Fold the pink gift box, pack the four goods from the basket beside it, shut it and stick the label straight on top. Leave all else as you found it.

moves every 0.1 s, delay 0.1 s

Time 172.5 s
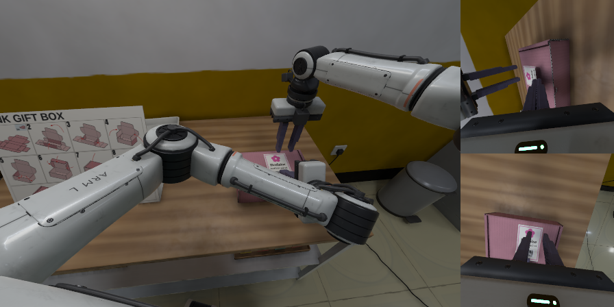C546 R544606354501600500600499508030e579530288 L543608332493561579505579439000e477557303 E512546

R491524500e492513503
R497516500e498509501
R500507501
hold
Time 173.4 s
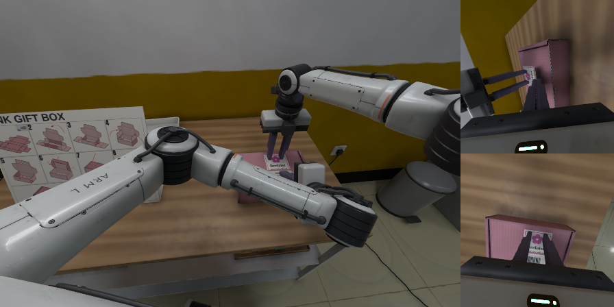C546 R541613354500600500600500508030e577534289 L543609332493561579505579439000e477557304 E512546

hold
hold
L500499500500500500506
hold
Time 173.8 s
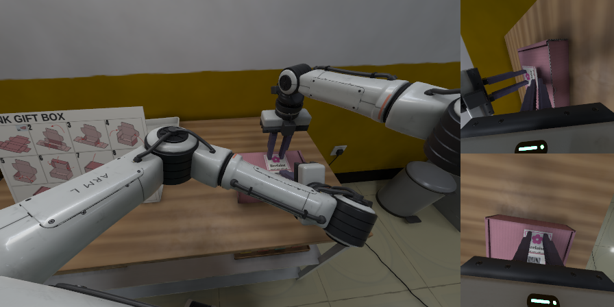C546 R541613354500600500600500508030e577534289 L543609332493561579504579439006e477557304 E512546

R500506500 L500499500
hold
hold
hold
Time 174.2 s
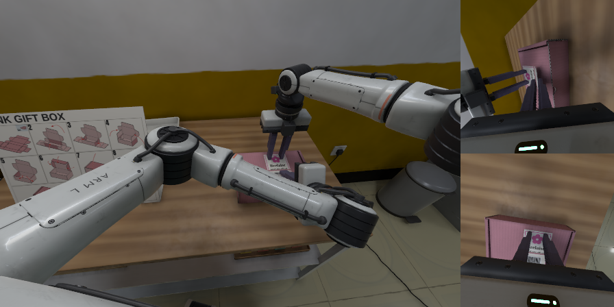C546 R541613354500600500600500508030e577534289 L543609332493561579504579439012e477557304 E512546

hold
hold
L500498495
L501494483500501499500
L503496474500505496495
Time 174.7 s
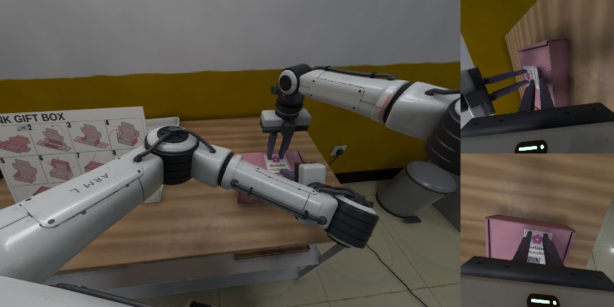C546 R541613354500600500600500508030e577534289 L542608332493561579505579439012e477557304 E512546

L502506476500509493500e489503505
L501516482500511492488
L501521489500509493500
L501523496500506495500
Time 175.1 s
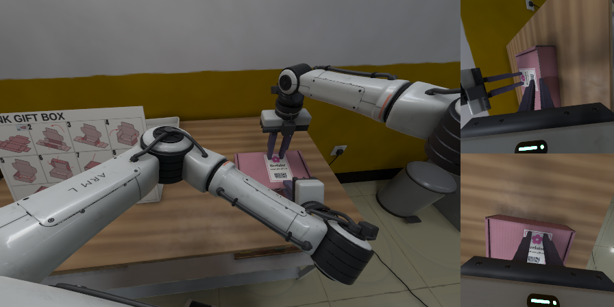C546 R541613354500600500600500508030e577534289 L544610321508561579504579439004e474559305 E512546

L500522504
R501506495 L499516506
R502507485 L499508504
R503507475
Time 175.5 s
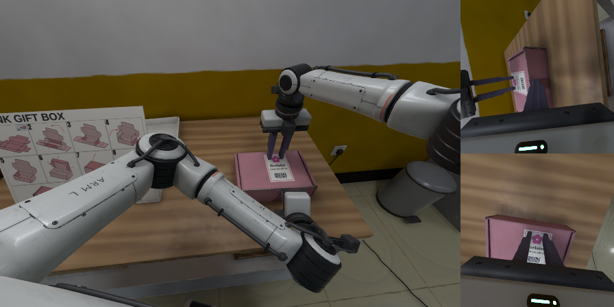C546 R541613353500600501600500508030e580533288 L544618321515560579505579439000e470563305 E512546

R503507469
R503507469
R503507470e519492492
R503506470e517494492
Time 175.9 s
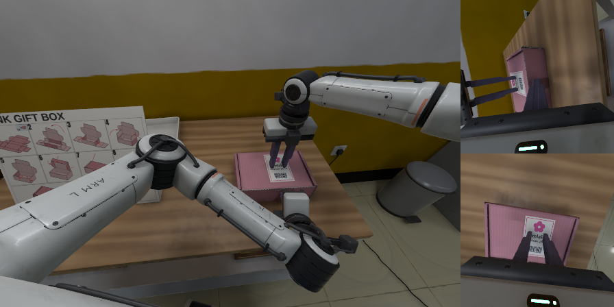C546 R542613342500600503600500508030e591529284 L544619320515560578504579438000e470563305 E512546

R503507470e515499493
R503506476e510499495
R502506486
hold
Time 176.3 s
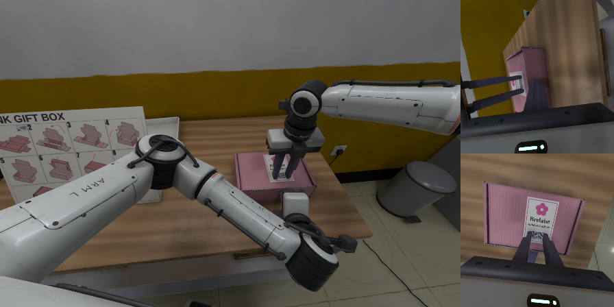C546 R543614333500600502600500508030e596528282 L543619321515560578505579439000e470563305 E512546

L500500502
hold
R504496496498500500503 L499490499500500500510
R510478497 L496472495
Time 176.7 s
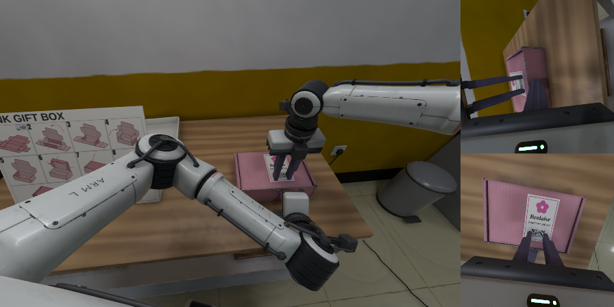C546 R543613333500600502600500508030e596528282 L543619321515560578505579439000e470563305 E512546

R522467502499500500512 L486463493500500500522
R536473503 L473468497e482483511
R545482505499500500509 L465476502500499501535e474485512
R548485506 L460479505e467488511
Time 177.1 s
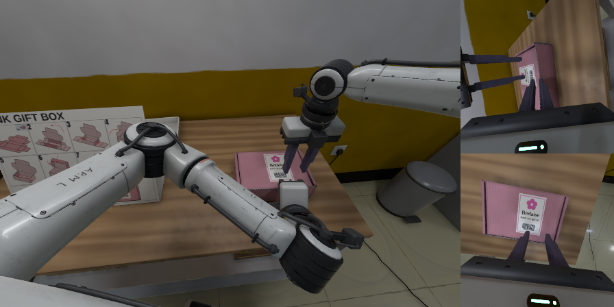C546 R555602333500600501600500508051e605523275 L535604319515560578505579438032e462555310 E512546

R548485505500500499509 L458481505501500500512e464480511
R547485505500500499500 L458482505e465464511
R537489504 L458482506500499501513e468452508
R517495502 L458482506e467448503
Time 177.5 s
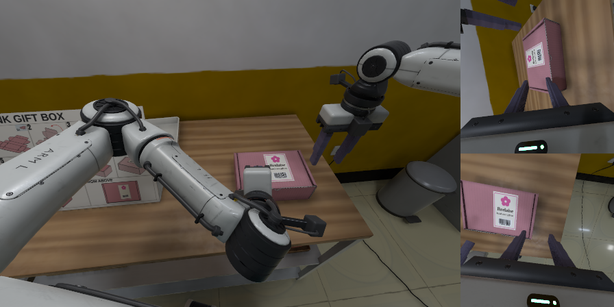C546 R574596335500600500600500508060e611522270 L519597321516560579505579439047e449547313 E512546

R503499501 L467487504e474459499
L484494501e487481499
Le498495500
hold
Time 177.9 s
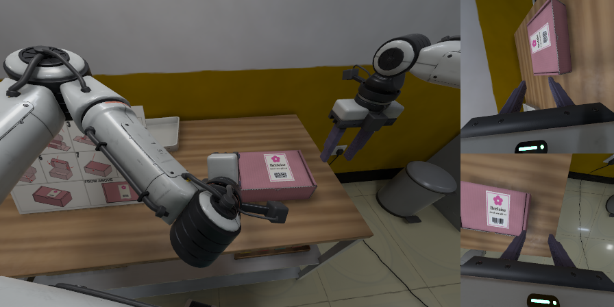C546 R578595336500600500600500508060e612522269 L506591323515560579505579439060e439530314 E512546

R500500500
L499501500500500500500
hold
hold
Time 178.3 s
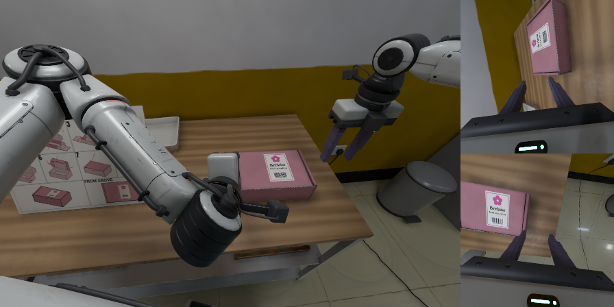C546 R578595336500600500600500508060e612522269 L506591323515560579505579439060e438530314 E512546

hold
hold
hold
hold
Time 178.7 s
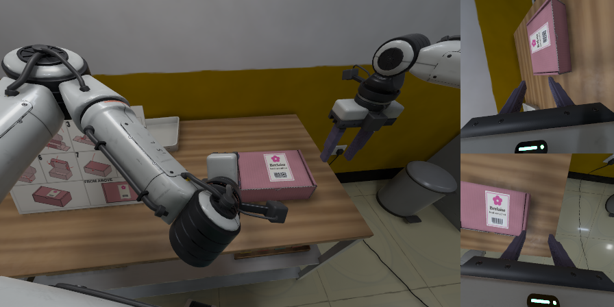C546 R578595336500600500600500508060e612522269 L506591323515560579504579439060e438530314 E512546

hold
hold
hold
hold
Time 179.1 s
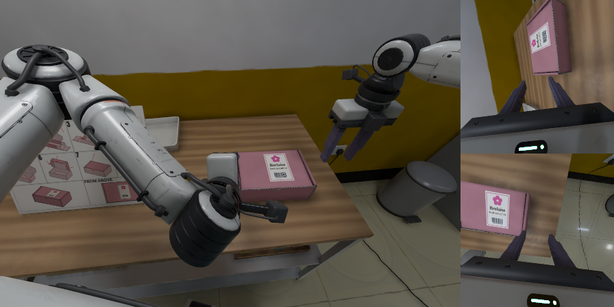C546 R578595336500600500600500508060e612522269 L506591323515560579504579439060e438530314 E512546

done
